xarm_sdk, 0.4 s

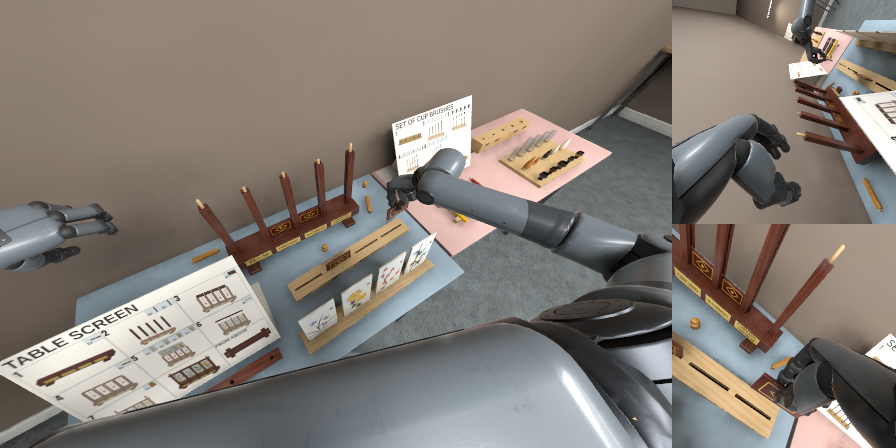R 530 -299 166, -11 -5 -99, 92 38 -13, 0, tips 16 39 124, 24 54 125, 6 55 124, -14 42 56. L 398 353 399, 56 10 -82, -49 84 -23, 44, tips 16 -16 123, 26 -77 125, 6 -77 125, -13 -41 67. Base. Head -12 55. Camera 121 -15 721, 56 -12 -82, -21 -98 0
right.set_servo_cartesian([530.0, -299.4, 165.5, -172.7, 0.4, 112.3])
right.set_gripper_position(0)
right.move_thumb(15.9, 39.4, 123.5)
right.move_index(24.1, 54.3, 125.2)
right.move_middle(5.6, 54.8, 123.9)
right.move_ring(-13.5, 42.2, 56.4)
left.set_servo_cartesian([397.9, 352.5, 399.2, -164.3, 31.3, -141.2])
left.set_gripper_position(393)
left.move_thumb(16.2, -16.2, 123.5)
left.move_index(26.3, -77.0, 124.7)
left.move_middle(5.6, -77.2, 124.6)
left.move_ring(-13.1, -40.5, 66.7)
base.move(0.0, 0.0, 0.0)
head.move(-11.9, 55.0)

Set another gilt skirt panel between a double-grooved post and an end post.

right.set_servo_cartesian([536.7, -288.8, 178.0, -173.1, 0.3, 112.1])
right.set_gripper_position(3)
right.move_thumb(21.7, 73.4, 106.1)
right.move_index(22.2, 33.7, 115.4)
right.move_middle(5.6, 40.2, 115.2)
right.move_ring(-13.4, 42.3, 56.3)
left.set_servo_cartesian([397.8, 352.8, 399.1, -164.3, 31.3, -141.2])
left.set_gripper_position(396)
left.move_thumb(16.3, -16.6, 123.5)
left.move_index(26.8, -76.8, 124.7)
left.move_middle(5.6, -77.4, 124.8)
left.move_ring(-13.2, -40.5, 66.8)
